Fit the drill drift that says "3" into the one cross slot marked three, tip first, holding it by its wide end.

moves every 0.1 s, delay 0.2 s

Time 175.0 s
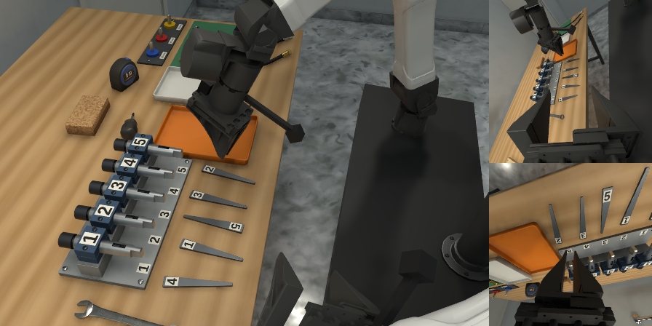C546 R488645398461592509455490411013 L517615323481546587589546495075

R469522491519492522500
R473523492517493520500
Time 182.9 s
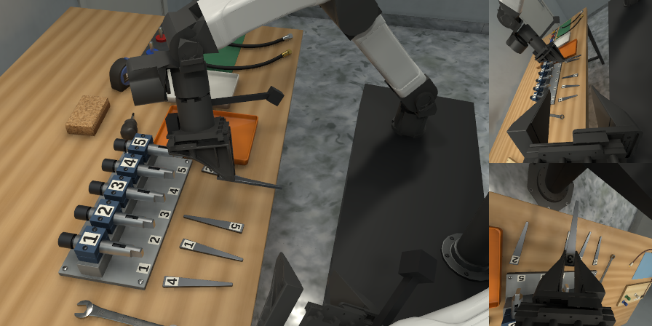C546 R492638382513591460502459409017 L517615323481546587589546495075

R467453493478483530500
R466454493479483531500
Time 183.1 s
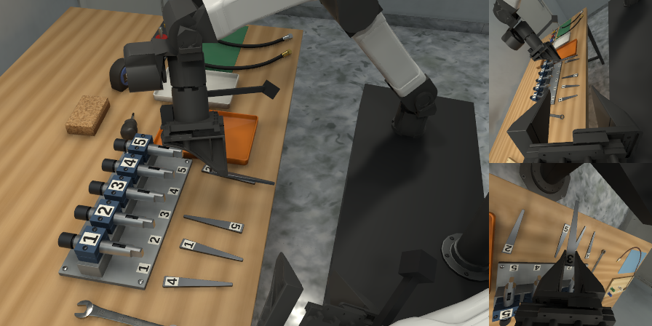C546 R489635382508588453511452413017 L517615323481546587589546495075

R466456493480483531500
R467457493481483531500
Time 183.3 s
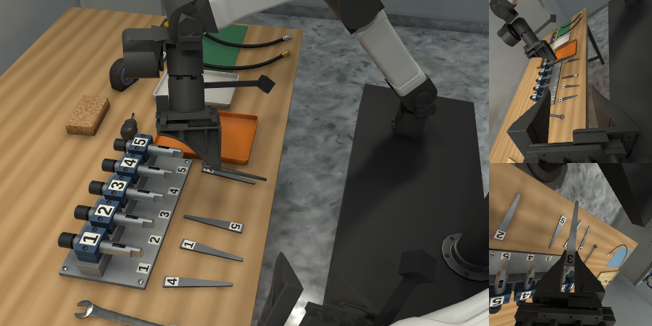C546 R486631381502584446522447418017 L517615323481546587589546495075

R468458493482483532500
R468460494482484532500
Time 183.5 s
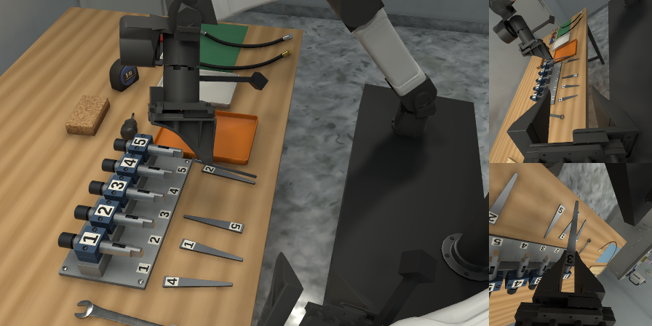C546 R482629381498580440533444424017 L517615323481546587589546495075

R471465495483484531500
R474469497484485530500
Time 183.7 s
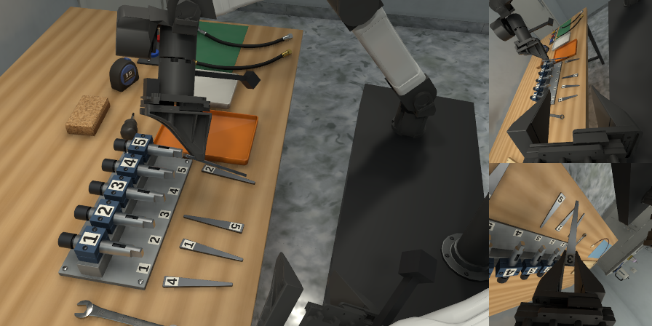C546 R479626380494576435544443430017 L517615323481546587589546495075

R475469497485485530500
R475468497485485531500
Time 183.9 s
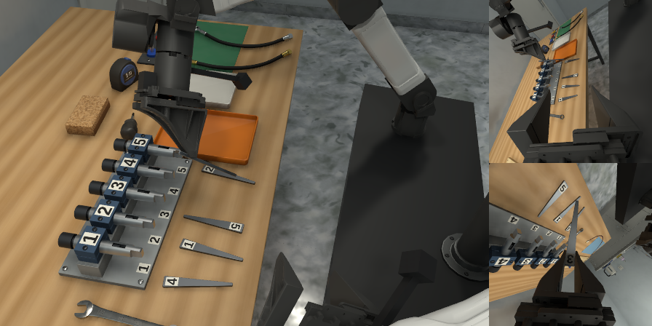C546 R476625380491571430554444437017 L517615323481546587589546495075

R476468497486485532500
R477469497486485532500
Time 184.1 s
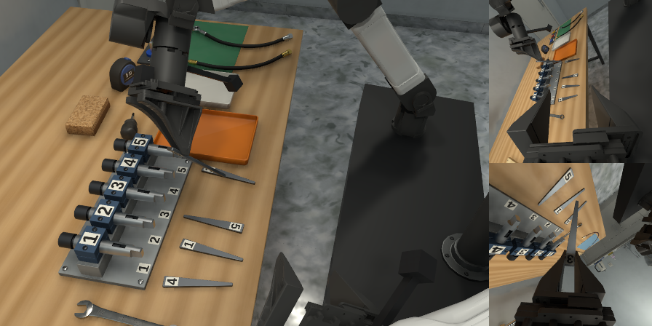C546 R472623380488566426563447443017 L517615323481546587589546495075

R477470497487486533500
R477470497487486533500
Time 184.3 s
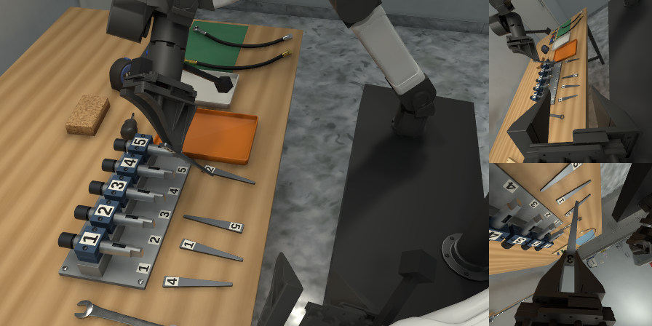C546 R470622379486562423570451448017 L517615323481546587589546495075

R477470498488486534500
R478469498488486535500
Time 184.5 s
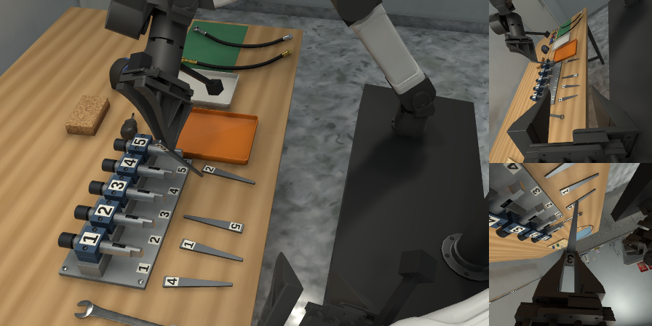C546 R467620379484555418580458456017 L517615323481546587589546495075

R479469499489487535500
R481470499489487535500
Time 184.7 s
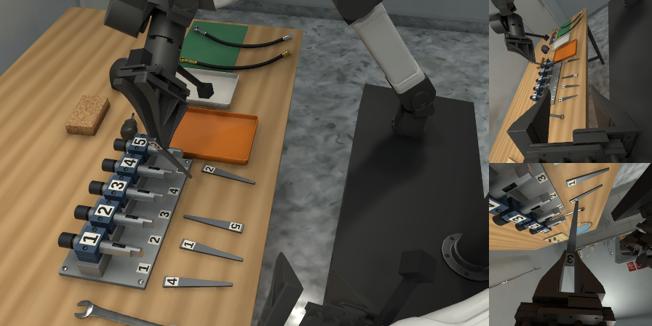C546 R464619379482550415586466462017 L517615323481546587589546495075

R482471500490488534500
R484472500490488533500
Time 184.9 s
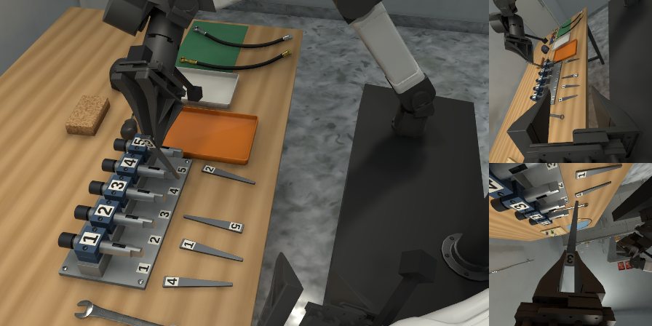C546 R461619379481544412591475468017 L517615323481546587589546495075

R487474501491490530500
R490475501493491527500
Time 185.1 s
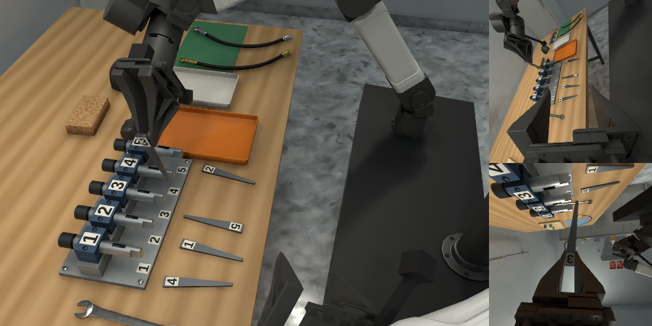C546 R460618379481540410594483472017 L517615323481546587589546495075

R492476501494493523500
R494476501495494519500
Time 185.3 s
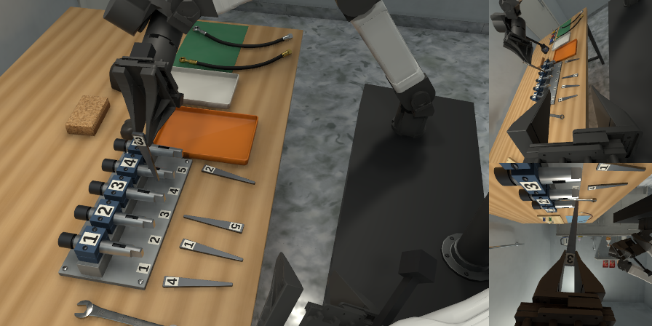C546 R458618379481534408597494477017 L517615323481546587589546495075

hold
R498477502
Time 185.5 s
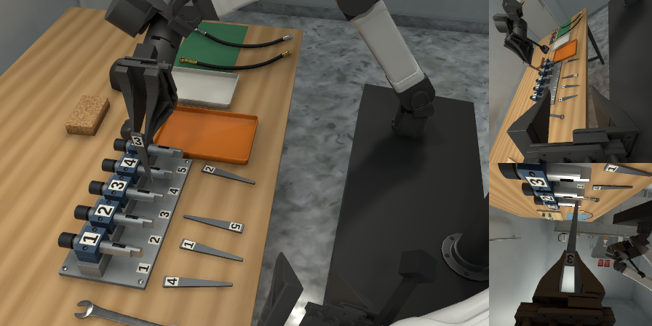C546 R457618379481532407598499479017 L517615323481546587589546495075

R499482503498498508500
R499487503498500506500
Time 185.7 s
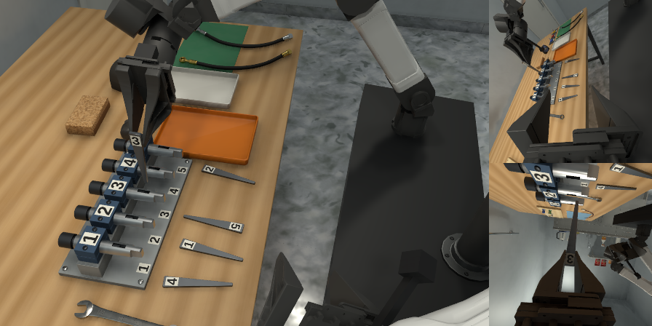C546 R456618378481530406598504481017 L517615323481546587589546495075

R499488503499500505500
hold
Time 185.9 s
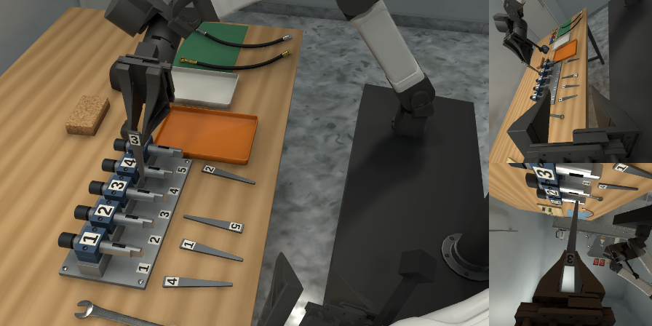C546 R456617378481530406598505482017 L517615323481546587589546495075

hold
hold
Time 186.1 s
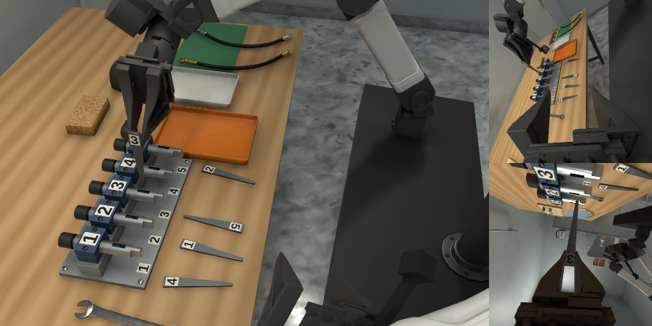C546 R456618378481530406598505482017 L517615323481546587589546495075

R498505504499500501500
R497522506499500497500
R496530507500500496500
R496534507500500495500
R496535507
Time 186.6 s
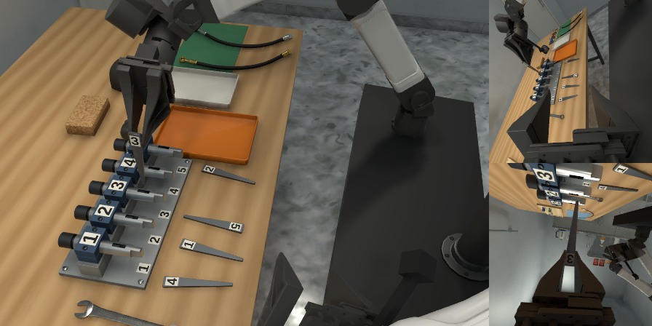C546 R456618378481530406598505482017 L517615323481546587589546495075

R497527505
R498517504
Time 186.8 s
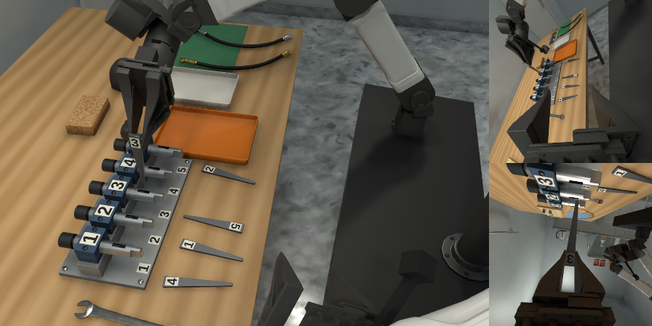C546 R455623379482531407598502482017 L517615323481546587589546495075

hold
R499506503
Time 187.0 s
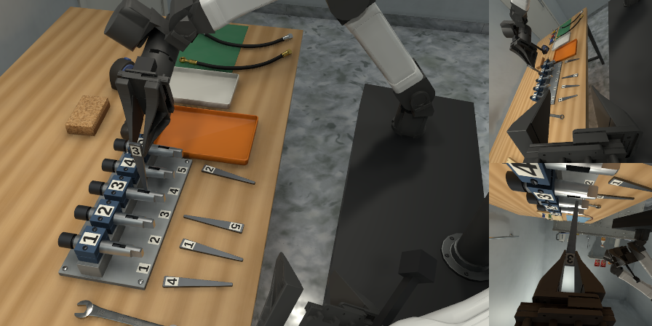C546 R455626380482531407598501481017 L517615323481546587589546495075

R499503503
R499502503499500501500
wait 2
R498504502498499500500
R498507502497499500500
R498508501
hold
R497511501497499500500
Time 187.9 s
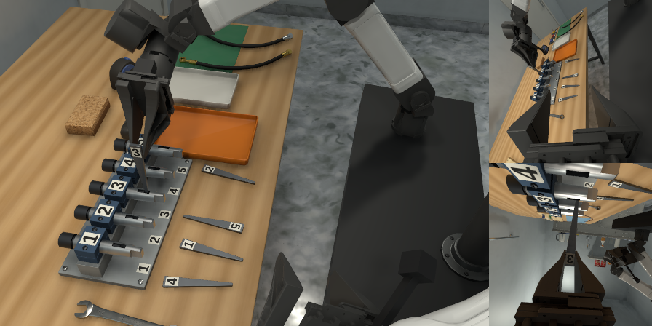C546 R455626380482531407598501482017 L517615323481546587589546495075

R498513501
R498517502
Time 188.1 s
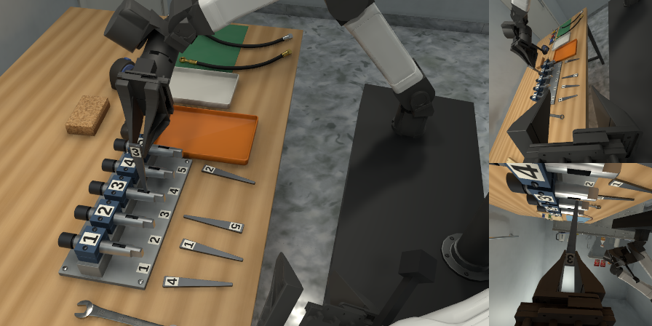C546 R455625379482530406598501482017 L517615323481546587589546495075

R499519502498499497500
R500516503
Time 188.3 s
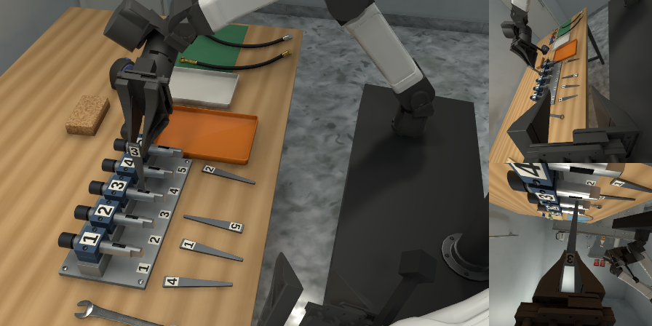C546 R454625379482530406598503482017 L517615323481546587589546495075

R501512503499500497500
R501509504
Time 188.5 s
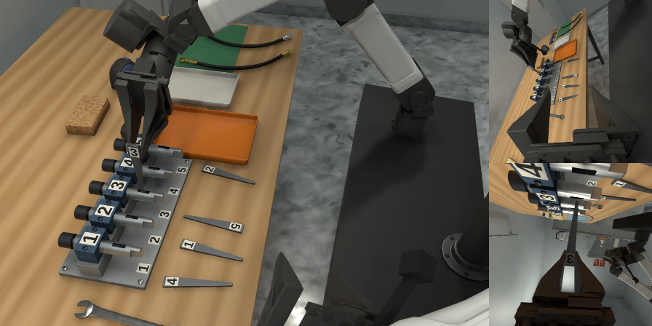C546 R454626379482530406598502482017 L517615323481546587589546495075

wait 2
R500510504499501497500
R500510505499501496500
R501511506
R502512506499502495500
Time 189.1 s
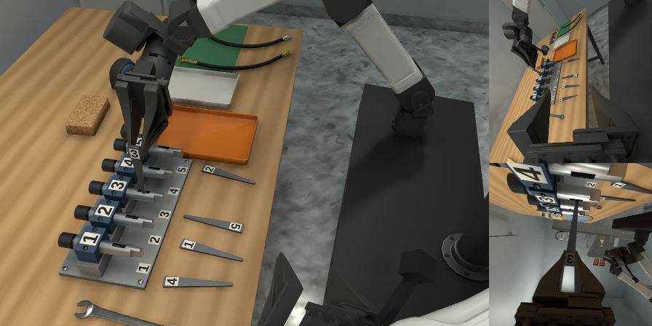C546 R454626379483529406598502482017 L517615323481546587589546495075

R503514506499502494500
R504516505
R504518505499501493500
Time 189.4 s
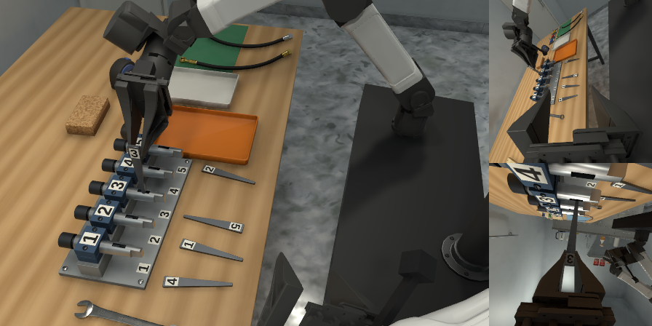C546 R454626380482529406598502482017 L517615323481546587589546495075

R505520505500501493500
R505522505
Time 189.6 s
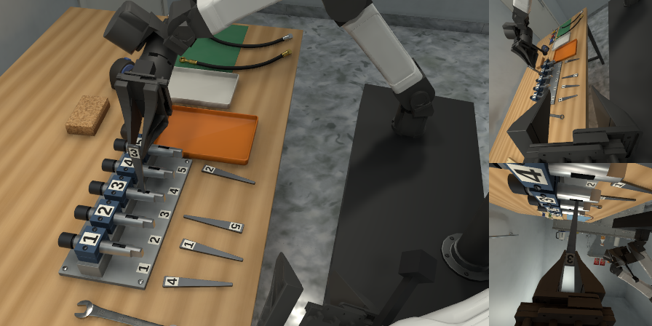C546 R454626380482528406598501482017 L517615323481546587589546495075

R505523505500501492500
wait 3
R505523506500502491500
hold
R504523507
hold
R504523507500502491500
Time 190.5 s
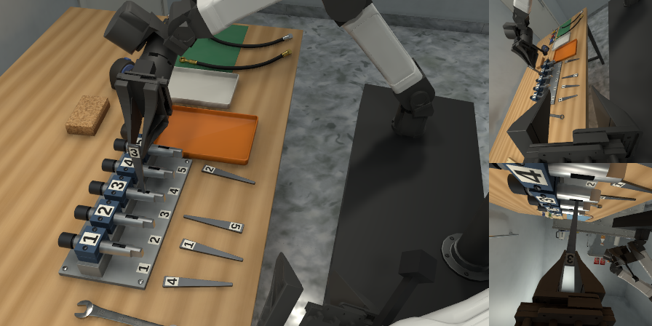C546 R454626380482528406598501482017 L517615323481546587589546495075

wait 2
R503523508501503491500
R502523509
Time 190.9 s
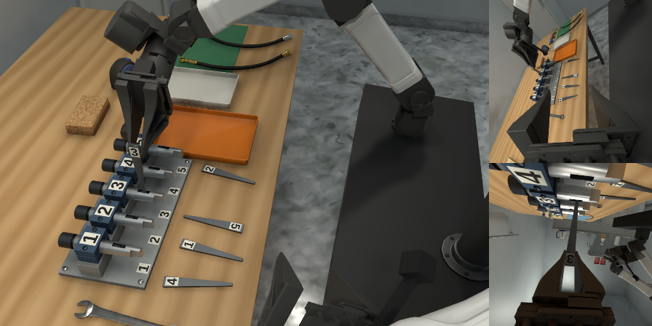C546 R454626380482528406598501482017 L517615323481546587589546495075

R502521509
R502520509
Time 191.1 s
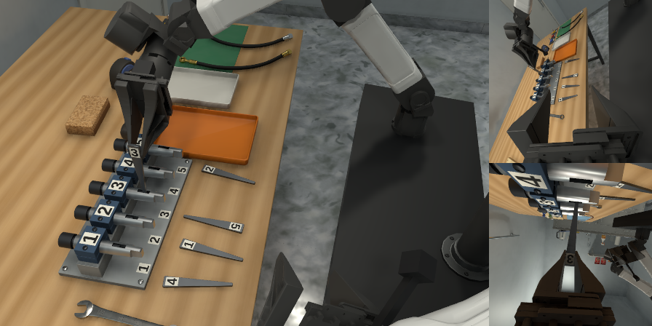C546 R454627380482528406598500481017 L517615323481546587589546495075

R502519509501503493500
hold
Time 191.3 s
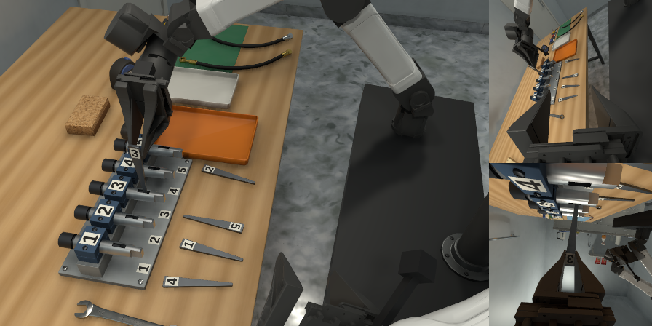C546 R454628381482528406598499481017 L517615323481546587589546495075

hold
R502527506500502497500
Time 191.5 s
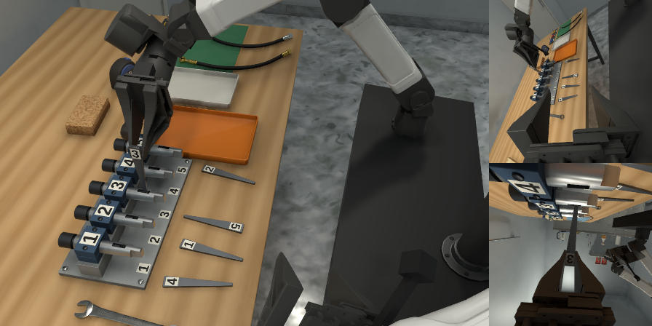C546 R454628381482529406598498481017 L517615323481546587589546495075

R503535503500501499500
R503538503500501500500
R501532503500501501500
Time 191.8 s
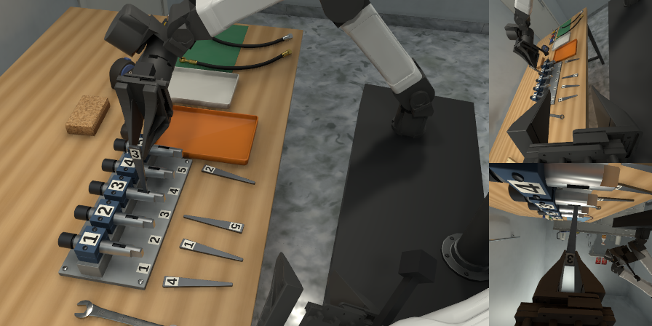C546 R455629381482529406598498481017 L517615323481546587589546495075

R499526503500501501500
R500523503500501501500
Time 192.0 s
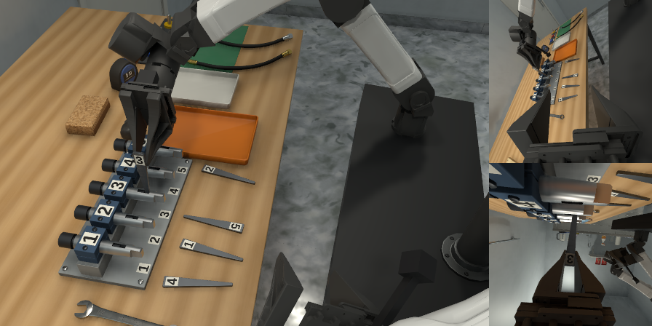C546 R455633381482528406598499481017 L517615323481546587589546495075

R500522503
R501523503
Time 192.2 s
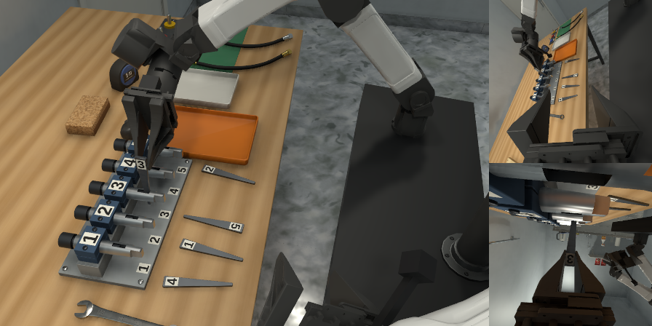C546 R456635381482528406598500481017 L517615323481546587589546495075

R501522503
R501523503
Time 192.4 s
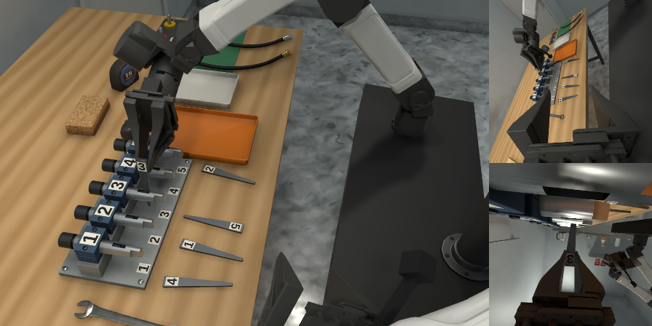C546 R456636381481528406598501481017 L517615323481546587589546495075

R502523503
R502522503
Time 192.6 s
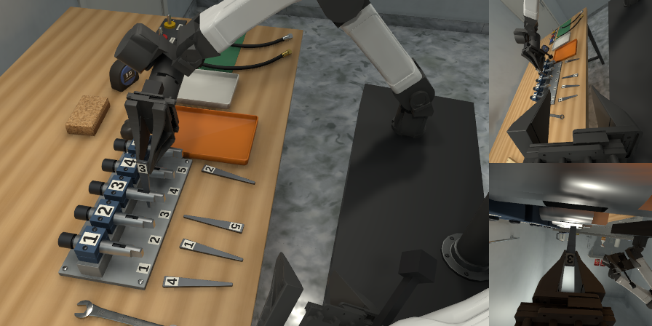C546 R456637381481528406598502481017 L517615323481546587589546495075

R502521503
hold
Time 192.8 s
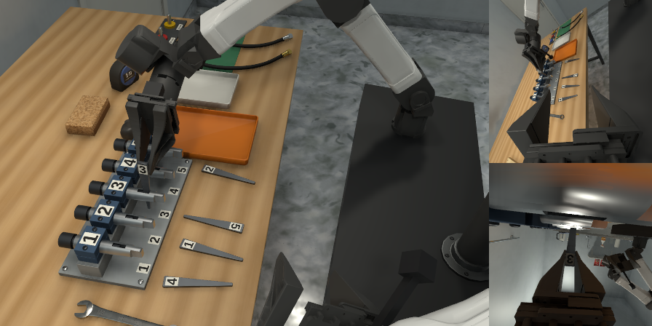C546 R456638381481528406598503481017 L517615323481546587589546495075

hold
R501516502500501497523
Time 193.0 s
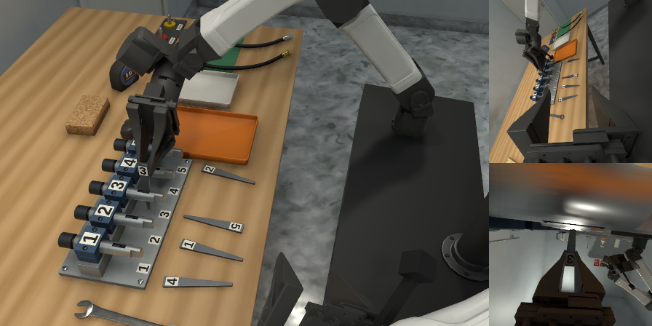C546 R456638381481528406598503481017 L517615323481546587589546495075

R501513502
R501511502500500498500
R502507504501500498500
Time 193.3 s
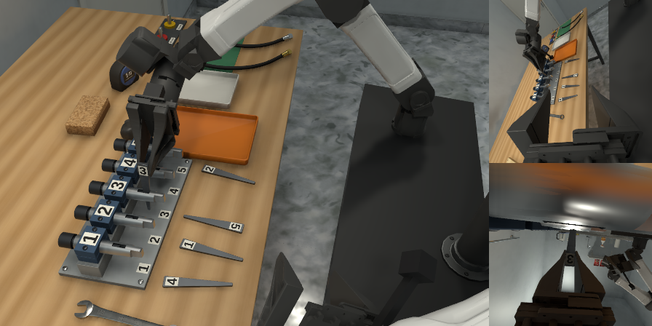C546 R456638381481527406598503481030 L517615323481546587589546495075

R506496510505501498500
R512484519510501497500
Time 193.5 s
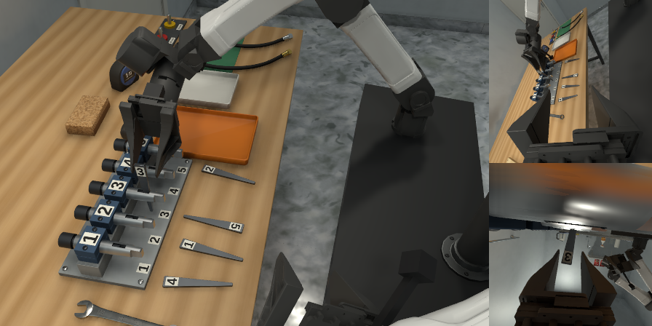C546 R455638381481527406598503481040 L517615323481546587589546495075

R518471526517501495500
R521453533522501496500
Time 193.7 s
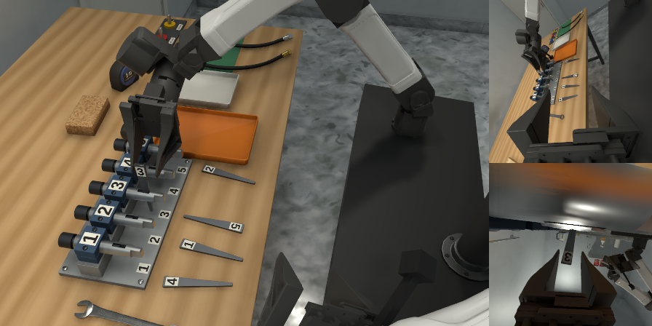C546 R456639381482528406598502481040 L517615323481546587589546495075

R522434536525500499500
R522427536525499501500
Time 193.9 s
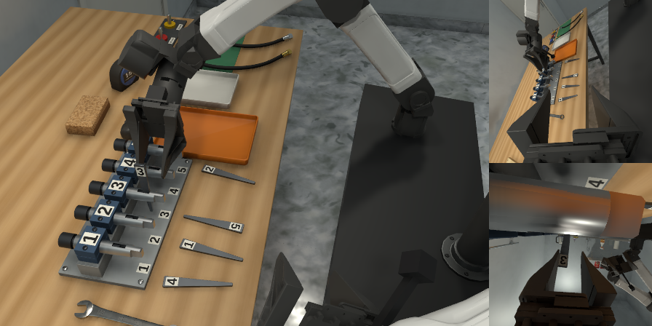C546 R459639384483535408598498481040 L517615323481546587589546495075

R518442530523498500500
R516467522520498497500
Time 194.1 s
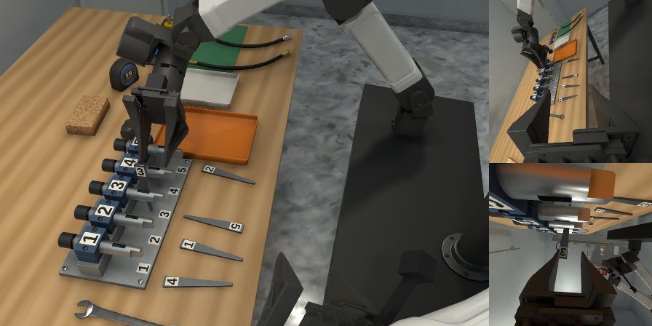C546 R459631387483544412598500481040 L517615323481546587589546495075

R515490516515498494500
hold
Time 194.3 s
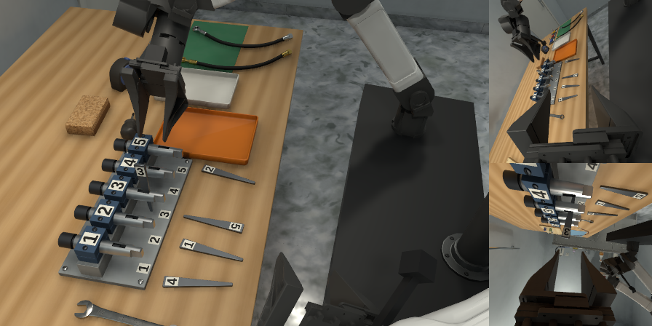C546 R460620391481551416598506482040 L517615323481546587589546495075

hold
hold
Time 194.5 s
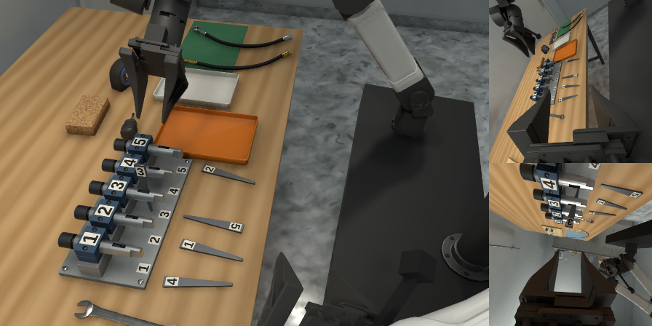C546 R461616392482557420598507483040 L517615323481546587589546495075

hold
hold
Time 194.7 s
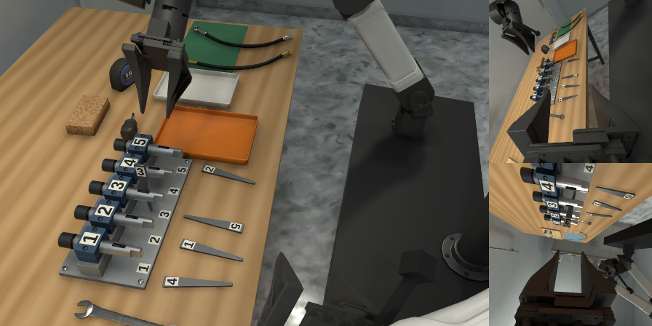C546 R463616393484559421598505483040 L517615323481546587589546495075

hold
hold
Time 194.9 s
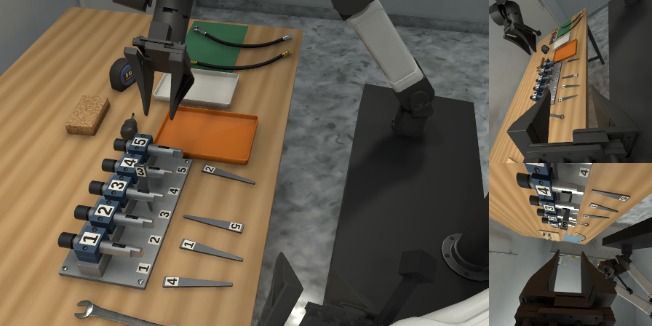C546 R464617393485560421599503483040 L517615323481546587589546495075

R499509502
hold
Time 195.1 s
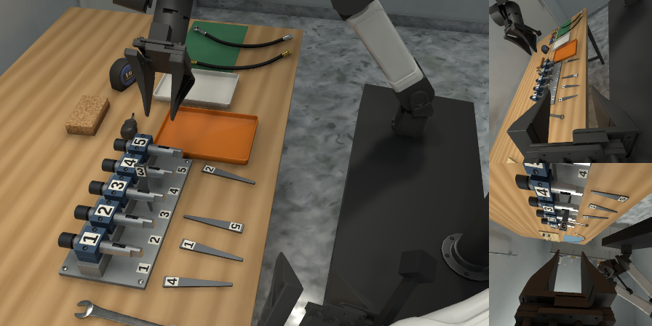C546 R464617393485560421599503483040 L517615323481546587589546495075

hold
hold
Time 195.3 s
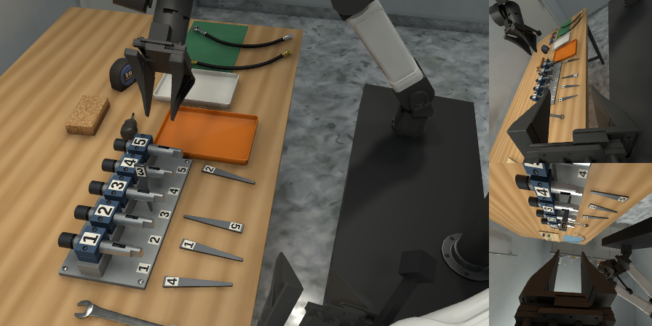C546 R464617393485560421599503483040 L517615323481546587589546495075

hold
hold
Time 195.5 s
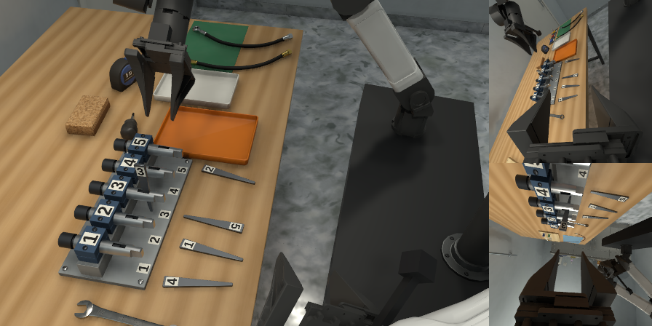C546 R464617393485560421599503483040 L517615323481546587589546495075

hold
hold
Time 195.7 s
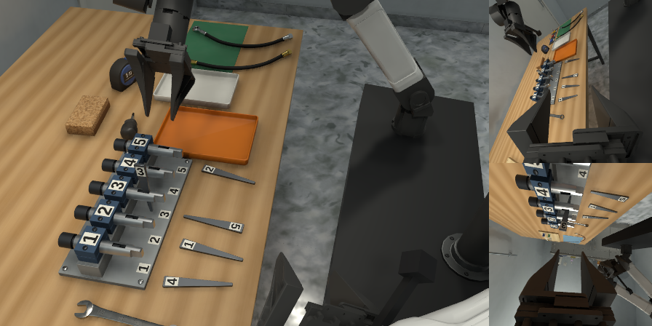C546 R464617393485560421599503483040 L517615323481546587589546495075

done
